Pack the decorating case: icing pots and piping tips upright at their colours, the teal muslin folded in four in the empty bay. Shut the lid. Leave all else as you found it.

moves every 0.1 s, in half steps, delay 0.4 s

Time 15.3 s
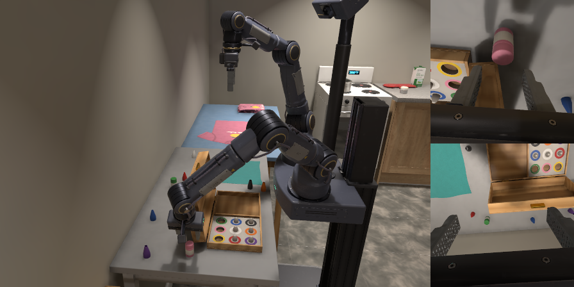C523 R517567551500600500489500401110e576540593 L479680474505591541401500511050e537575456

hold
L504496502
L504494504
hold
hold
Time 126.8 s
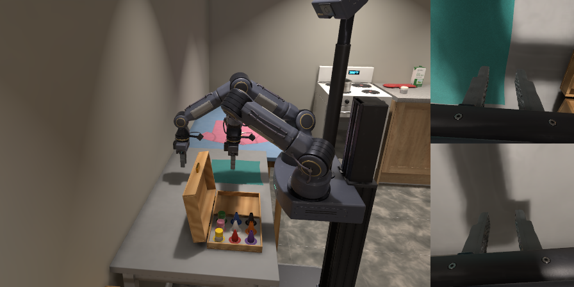C523 R463676604500600500490500400031e530575599 L524675599500600500491500400032e521578531

R500500502 B459456500
B460458500
B464462500
B470469500
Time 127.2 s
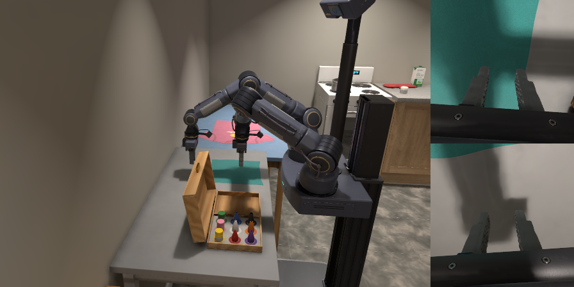C523 R476675614500600501490501400031e541574607 L537675609500600500491500400032e532577539

B479478500
B490490500
hold
hold
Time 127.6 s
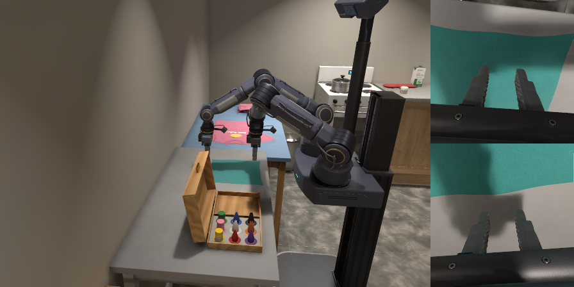C523 R494675630500600500490500400031e559575623 L555675625500600500491500400032e550578555

hold
hold
hold
hold
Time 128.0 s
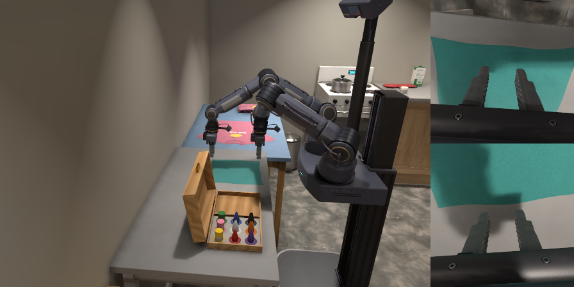C523 R498676633500600500490500400031e565575628 L558675627500600500491500400032e556578560

hold
R500520500 L502522500
R500544502 L502546500
R498560502 L502562502
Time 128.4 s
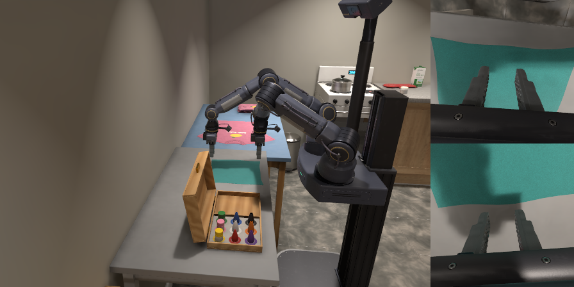C523 R498675633500600500490500400031e565575628 L559675628500600500491500400032e556578560

R498562502 L502562502
R500556502 L502556500
R500548500 L502548500e490532512
R502536498 L502536500e490528506
